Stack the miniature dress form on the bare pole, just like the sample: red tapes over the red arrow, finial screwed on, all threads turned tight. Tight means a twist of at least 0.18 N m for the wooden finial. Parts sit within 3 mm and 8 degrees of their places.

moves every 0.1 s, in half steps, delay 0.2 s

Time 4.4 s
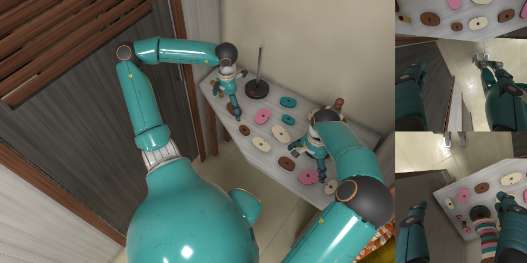C555 R569720362500600501454500589126t500425646i512574647m488574647e561631294 L506704417499600501546501411126t500575645i512426647m488426647e431640416

hold
R498504494496498498500 L501502489503500500500
R494512487489494494500 L500506470504502499500
R487522479482488489500 L502508448507506499500
R482530476477482489500 L506508428510508499500
R483536478479480489500 L507510421510508499500
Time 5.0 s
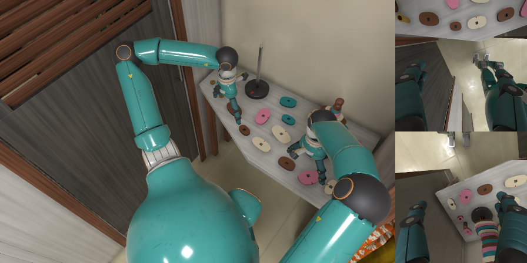C555 R568723359505600493450508586126t500425646i512574647m488574647e559631296 L506705411500600504544504410126t500575645i512426647m488426647e432637415

R484538485488480492500 L509510423509508498500
R488534492493482495500 L509506438503506497500
R493532495499488499500 L513500454500504497500e522478483
R497522497500494500500 L511498474e514492495
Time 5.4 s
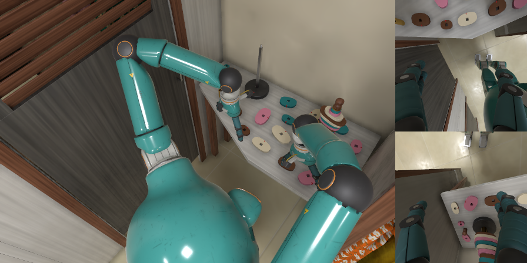C555 R565731355513598484439520577126t500425646i512574647m488574647e555633301 L508707395501599511539509408126t500575645i512426647m488426647e438627408

hold
L501500499
hold
hold
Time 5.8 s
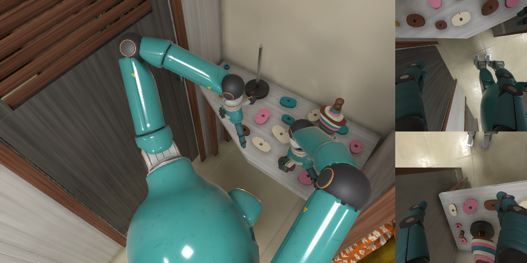C555 R564733355513598484437520575126t500425646i512574647m488574647e555634302 L509707392502599510538509408126t500575645i512426647m488426647e440626407

B500500502
B502501507
B504501515
B506502522
B507503530
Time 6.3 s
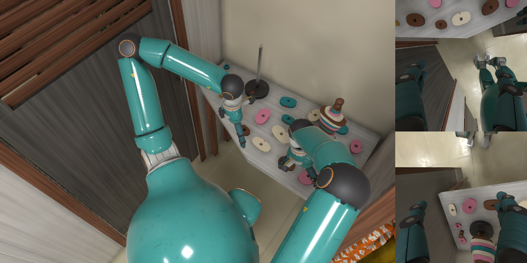C555 R564733356513598485436520574126t500425646i512574647m488574647e556634304 L508707393502599510539509409126t500575645i512426647m488426647e438626407

B509503536
B510504543
B512504550
B514505556
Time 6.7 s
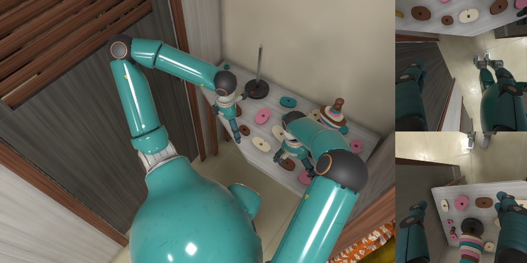C555 R560733366515598486429520568126t500425646i512574647m488574647e557634315 L502707398501599510548508413126t500575645i512426647m488426647e430626405

B515506561
B516507566
B517507570
B518507574
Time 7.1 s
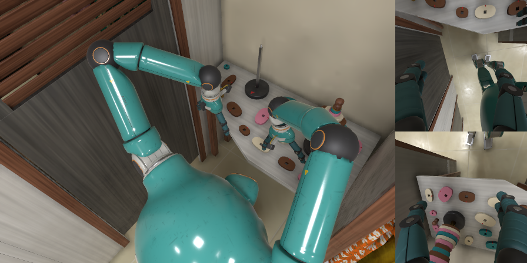C555 R551733384517598489419520555126t500425646i512574647m488574647e557634334 L488707405499599510562508422126t500575645i512426647m488426647e415626399

B518507578
B519508581
B520508583
B521508584
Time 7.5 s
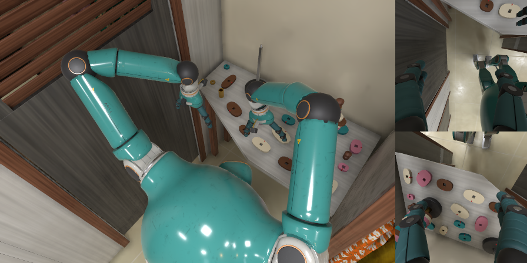C555 R535733404519598493409520535126t500425646i512574647m488574647e552634357 L469707410497599510578508438126t500575645i512426647m488426647e399626388

B520509585
B520509586
B520508585
B520508583
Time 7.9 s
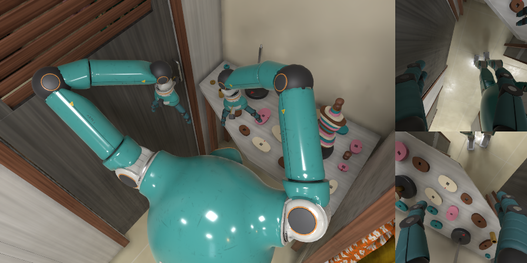C555 R512733422520598498403520511126t500425646i512574647m488574647e540634381 L447707411495599509591508460126t500575645i512426647m488426647e384626372

R500502500501498501500 B520508581
B519508579
R500500500 B518508576
B517507572
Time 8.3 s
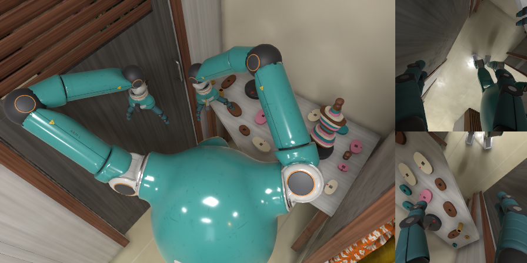C555 R486734434520598503403520486126t500425646i512574647m488574647e524634400 L425707407493599507598508483126t500575645i512426647m488426647e374626354

B516506568
B515506563
B514505558
B513505552
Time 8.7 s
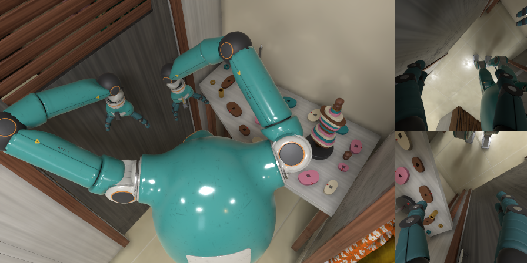C555 R462734438519598507408520466126t500425646i512574647m488574647e506634413 L408707399491599506600508505126t500575645i512426647m488426647e370626337

B512504546
B510503539
B508503532
B506502525
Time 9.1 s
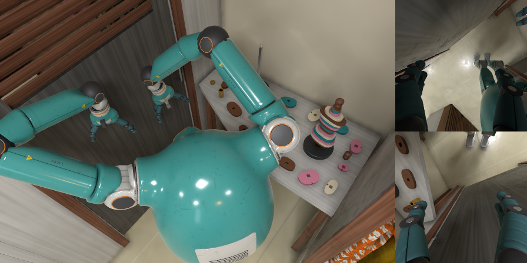C555 R444734438517598510414520452126t500425646i512574647m488574647e493634419 L397707391491599504598508519126t500575645i512426647m488426647e369626325

B504502519
B502501511
hold
hold
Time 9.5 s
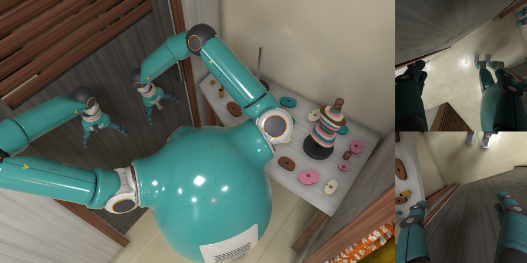C555 R436734437517598511418520446126t500425646i512574647m488574647e488634421 L392707387490599503596508526126t500575645i512426647m488426647e369626320

R512504508499488499500t500501500i500499500m500499500
R523508517499472496500t500510500i500490500m500490500
R533510525496456493500t500512500i500488500m500488500
R538512531496444490500t500511500i500489500m500489500
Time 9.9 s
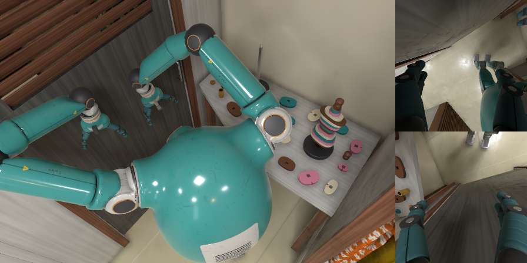C555 R438734438517598512422521441126t500426646i512573647m488573647e489634423 L392707387490599503596508526126t500575645i512426647m488426647e369626320

R543514534495434488500t500508499i500490499m500490499
R546514534494426484500t500506500i500489500m500489500
R546512534493424483500t500506500i500489500m500489500
R542510532493424483500t500506500i500488500m500488500
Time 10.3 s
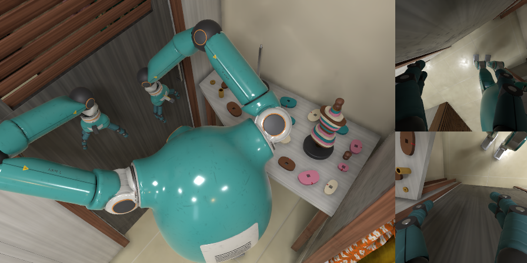C555 R446737445518597517456523413101t500440646i512558647m488558647e496635429 L392707387490599503596508526126t500575645i512426647m488426647e369626320

R539510532491422481500t500507500i500489500m500489500
R538508531491424478500t500508500i500489500m500489500
R538508531491424478500t500508500i500488500m500488500
R537508529491424478500t500509500i500488500m500488500
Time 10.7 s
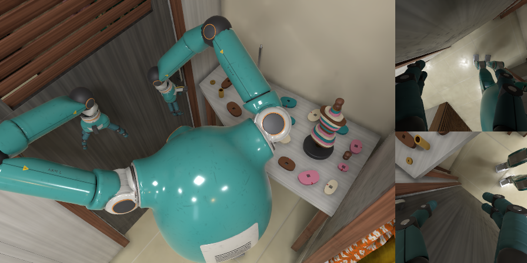C555 R455739452520595522514520403080t500447646i512544647m488544647e502637434 L392707387490599503596508526126t500575645i512426647m488426647e369626320

R534508529490426477500t500509500i500488500m500488500e521504511
R534506529490426474500t500509500i500495500m500495500
R534506529489426472500t500510500i500495500m500495500
R535508528488426471500t500512500i500497500m500497500
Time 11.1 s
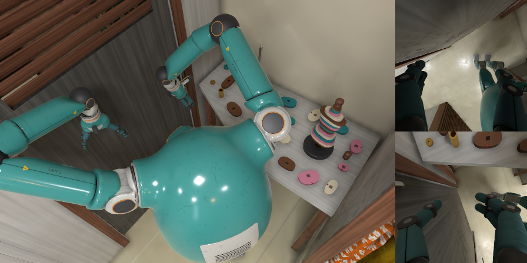C555 R463740459522593528566507425057t500457646i512531647m488531647e507638437 L392707387490599503596508526126t500575645i512426647m488426647e369625320

R534506529488426471500t500501500i500498500m500498500
R534504529489426470500t500506498i500493498m500493498
R532506527488428468500t500504500i500499500m500499500e512500505
R534506529486428467500t500509499i500495499m500495499
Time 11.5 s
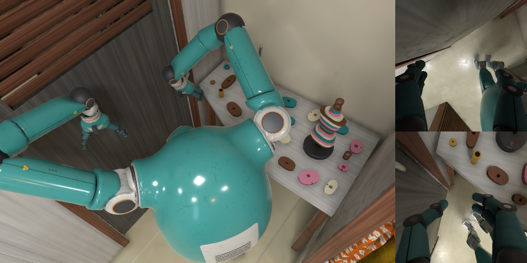C555 R470742465525591534594485471045t500466646i512528647m488528647e512640440 L392707387490599503596509526126t500575645i512426647m488426647e369625320

R534504529486430467500t500515497i500490498m500490498
R534504529486430467500t500502500i500499500m500499500
R534506529485430465500t500497501i500504501m500504501
R534506529485432462500e525514513
